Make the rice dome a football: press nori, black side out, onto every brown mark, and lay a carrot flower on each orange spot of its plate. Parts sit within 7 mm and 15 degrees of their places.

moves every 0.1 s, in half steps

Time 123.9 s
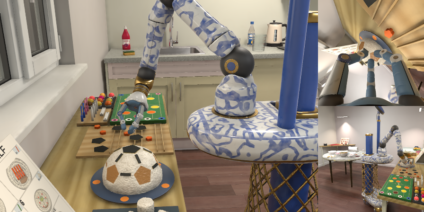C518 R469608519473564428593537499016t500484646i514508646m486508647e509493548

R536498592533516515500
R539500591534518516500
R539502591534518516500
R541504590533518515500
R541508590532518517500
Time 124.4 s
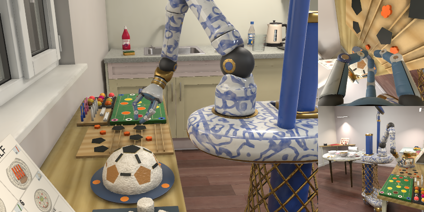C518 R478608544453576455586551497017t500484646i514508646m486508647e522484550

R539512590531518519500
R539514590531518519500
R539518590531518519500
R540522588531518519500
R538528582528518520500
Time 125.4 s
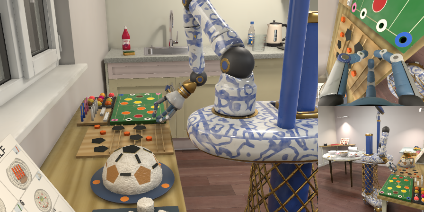C518 R493622580429570497570572503017t500484646i514508646m486508647e531497572

R501514503
hold
hold
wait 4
R500506500t500505500i496498500m505497500
R500512500499498502500
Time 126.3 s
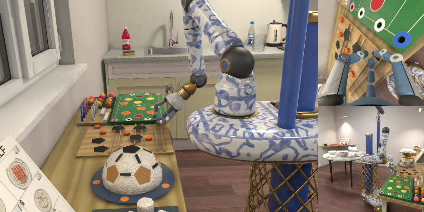C518 R493623580429570497570571503015t500485646i514508647m487508647e530499573

R499512502t500505500i496498500m505497500
Rt500505500i496497500m505497500
Rt500505500i496497500m505497500
Rt500505500i496497500m505497500
Rt500505500i495497500
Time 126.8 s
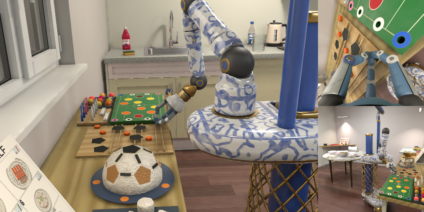C518 R493625580428569496569572503001t500492647i509504647m493504648e530501575

Rt500502499i496498498m505497497
Rt500502498
Ri497499497
hold
hold
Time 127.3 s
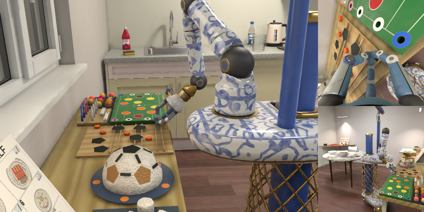C518 R493625580428569496569572503001t500492647i509504647m493504648e530501575

hold
R499488497
R495476491499500497500
R487466476498498495500
R477462460496494494500
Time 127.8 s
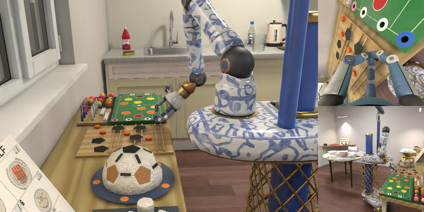C518 R492621578429571496571571503001t500492647i509504647m493504648e530496571

R467464444493486486500
R458466434490480480500
R453472427487474476500
R453476427486472473500
R453480427483472474500
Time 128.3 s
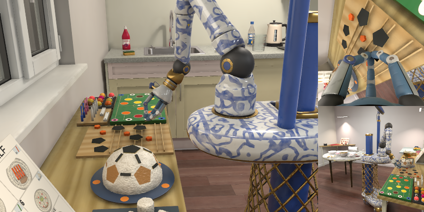C518 R482613561445580478581558511001t500492647i509504647m493504648e527485554

R454482425483472476500
R454484425483472476500
R454486425480472477500
R455490423477472478500
R455492423476472480500
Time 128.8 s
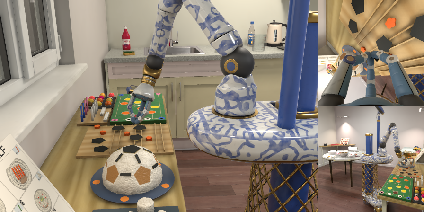C518 R471610541471584453587543524001t500492647i509504647m493504648e516485544

R456492424475472482500
R456492424475472482500
R456494424475474484500
R457496422472474484500
R457498422471476486500
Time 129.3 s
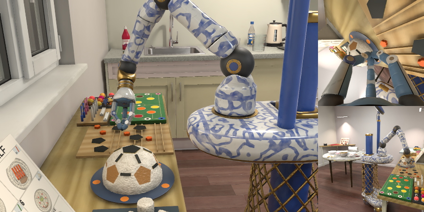C518 R460608520499573432586536537001t500492647i509504647m493504648e502495540

R457498422468476487500
R458498420468476489500
R460500421468478489500
R463504420467478491500
R466508418465478490500
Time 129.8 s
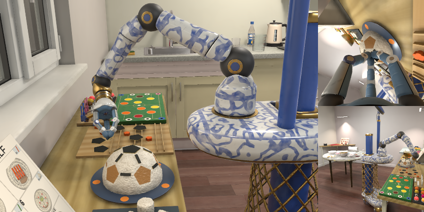C518 R451607502520554418582537544001t500492647i509504647m493504648e489514538

R471512411467478491500
R477514409471478491500
R486518414478480494500
R496522425488482497500
R506522441494482499500
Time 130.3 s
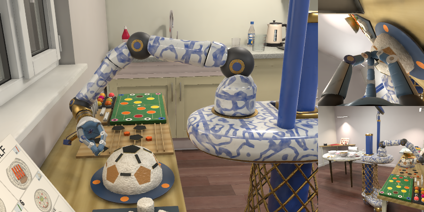C518 R446611478542530415574543552001t500492647i509504647m493504648e479537529

R510518456498482499500
R507512470500484500500
R505506480500484500500
R505502485500484500500
R502500486500484500500
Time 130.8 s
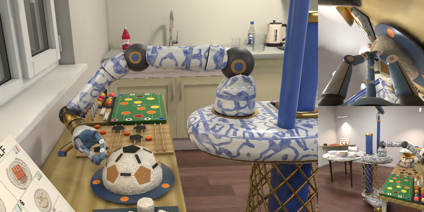C518 R448614470555529422565543563001t500492647i509504647m493504648e477545522

R502502487500486500500
R502500490500488500500
R502500492500492500500
hold
R501500498500498500500
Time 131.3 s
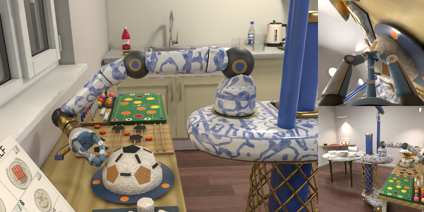C518 R448614468562530428559543568001t500492647i509504647m493504648e477550518

hold
hold
hold
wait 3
R504502502499502502500
R507506503
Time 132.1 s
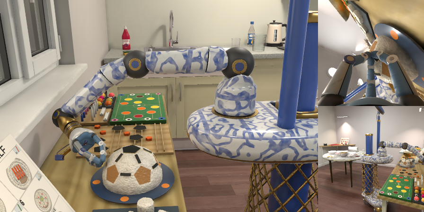C518 R449614468562530427559543568001t500492647i509504647m493504648e477549518

R509506504
R508506502
R506504501
R505504503
R505502503
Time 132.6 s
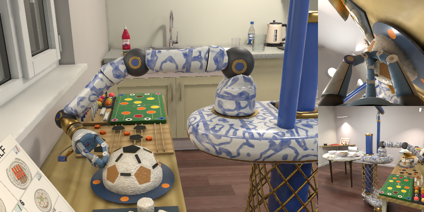C518 R451616468562530427559543568001t500492647i509503647m493503648e477548518

R504502502
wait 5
Rt500502499i497500499m504499498
Rt500498499i500501499m500502498
Rt500495500i503503500m496504499
Rt500495500i504504500m495504499
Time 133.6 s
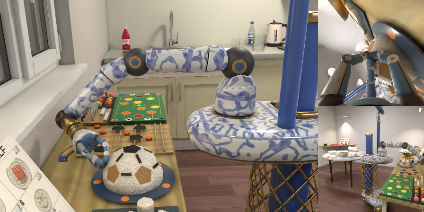C518 R451616468562530427559543568005t500489646i509505646m491504646e477548519

Rt500496500m495505500
Ri503503501
R500498500i503503501
R496496498m498503501
R495494497i502502501
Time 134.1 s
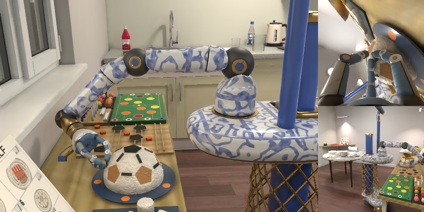C518 R451615468562530427559543568014t500486646i513508646m487508646e477548519

R494496499i500500501m500500501
Ri499499500
R498498499
hold
Rm501499500
hold
R502500501t500504501i495497500m505497500
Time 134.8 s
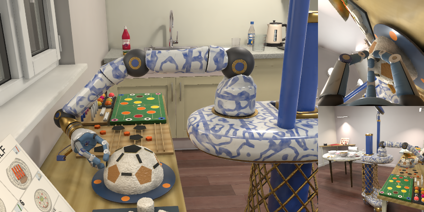C518 R450615468562530427559543568013t500486646i512507647m487508647e477548518

R504502502
R504502502t500505500i495497500m505497500
Rt500506499i495497499m506497499
R502500501t500506499i495497499m505497499
R502502501t500503499i496498498m504497498
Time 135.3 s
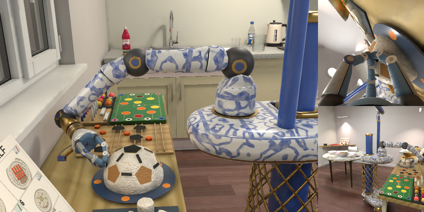C518 R450615468562530427559543568000t500492647i507504647m493504647e477548518

Rt500503498i496497497m505497497
Rt500504498i495497497
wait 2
R498498499
R496496498
hold
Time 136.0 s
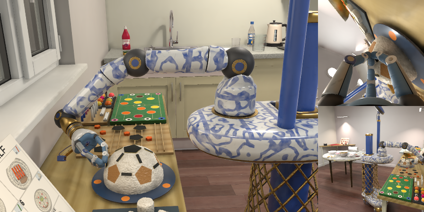C518 R450615468562530427559543568000t500493647i507504647m494504647e477548518

hold
hold
R504502502
R506504501
R506504501
R504504502
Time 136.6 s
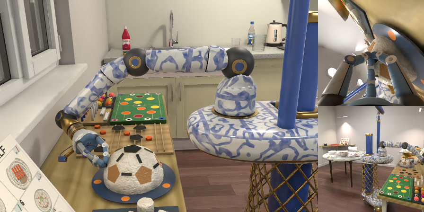C518 R451616468562530427559543568000t500493647i507504647m493503647e477548519

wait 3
Rm505498498
hold
hold
R498496499t500500499i499499499m502500498
R495494497t500487501i511506501m490507501
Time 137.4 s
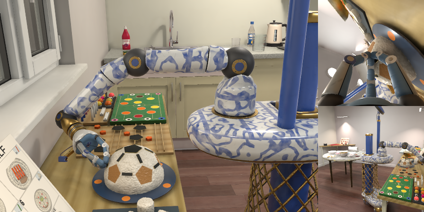C518 R451616468562530427559543568001t500491647i507504647m493504647e477548519

R494492499t500478500i524514500m476514500
R494494499t500476500i527516500m473516500
R493494501500504500500t500479499
R489494504500506500500t500487499
R491494509500512500500
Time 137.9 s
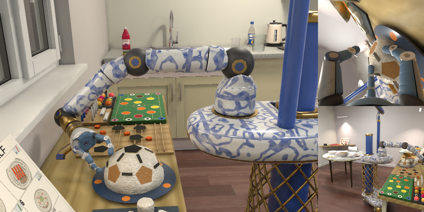C518 R449614468560530426561543567062t500462647i534520647m466520647e477548519

R496496514500516500500
R499496517500518500500
R497496521500518500500
R493490528500520500500
R488482539501520503500
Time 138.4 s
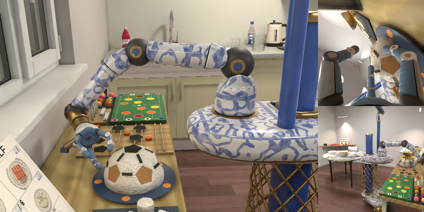C518 R447612474546530416572543555065t500459646i535520647m465521647e478540526

R489476557503514512500
R492476569501506525500
R499476572504496542500
R503482568507488554500
R508484562509478560500
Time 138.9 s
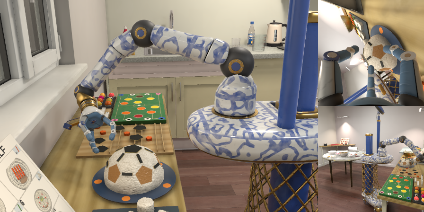C518 R446608491534546418553563557065t500459646i535521647m465521647e483525535

R510488558511468561500
R512490554512460559500
R514492549511456556500
R517494548512454554500
R516494550513450553500
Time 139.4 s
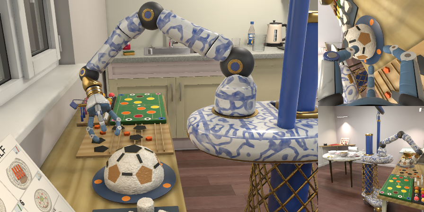C518 R449606505531570435493569572065t500459646i535521647m465521647e490510537

R516496550514446549500
R517498548514444544500
R519498549513442542500
R519496549515440538500
R519498549517438535500
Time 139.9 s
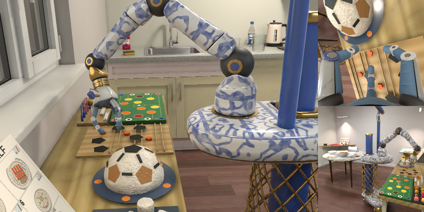C518 R454606519527588460435547559065t500459646i535521647m465521647e497499536

R520500547517436530500e526466497
R520500547517434526500
R520500547517432524500
R518502546519432520500
R520502547519432516500
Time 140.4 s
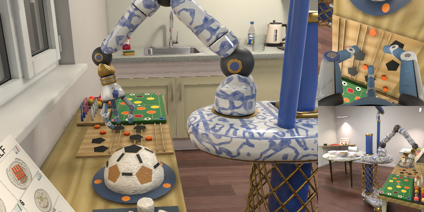C518 R459607532522597489404523513065t500459646i535521647m465521647e504491534

R520504547520430509500
R522504548522430506500
R522506548523430502500
R522506548522432500500
R521508545523432493500
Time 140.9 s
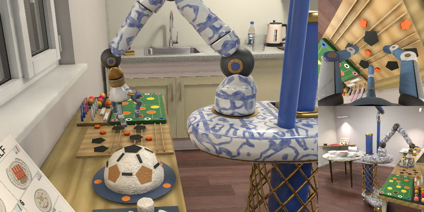C518 R464608545516597519412523457065t500459646i535521647m465521647e507487530

R521508545525432490500
R521508545527434486500
R522510546526436483500
R522514546528436478500
R522516546528438473500
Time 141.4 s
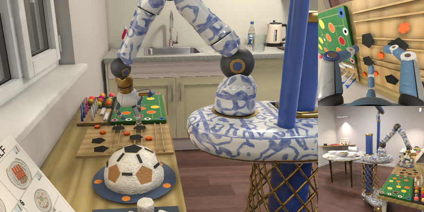C518 R469611558510587548455547424065t500459646i535521647m465521647e506486524

R521520545528442473500e476520480
R522522548525450474500
R521530545522462477500
R519534540517474484500
R511534527
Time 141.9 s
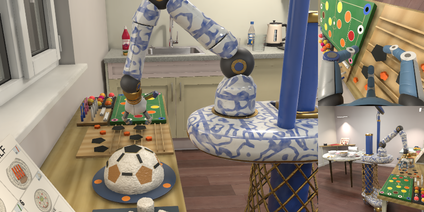C518 R474617570505576565495565424065t500459646i535521647m465521647e499493520

R507526514504496497500
R502514505
R502506501
hold
hold
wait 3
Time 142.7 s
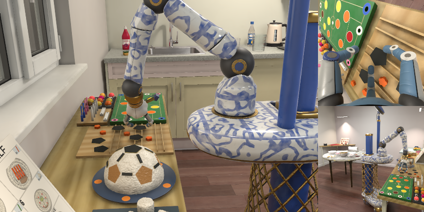C518 R474620571505575566495566425065t500459646i535521647m465521647e496496520

R500510500t500505500i495497500m505497500
R500518500t500511500i490494500m510494500
R500516500t500512500i490494500m510494500
R500506500t500503500i495497499m505497499
Rt500503498i492497497m508497497
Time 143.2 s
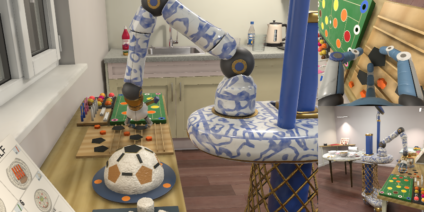C518 R474623571505575566495566425047t500470646i529515647m471515647e495498520

hold
Rt500503499
Rt500501500i492498498
hold
hold
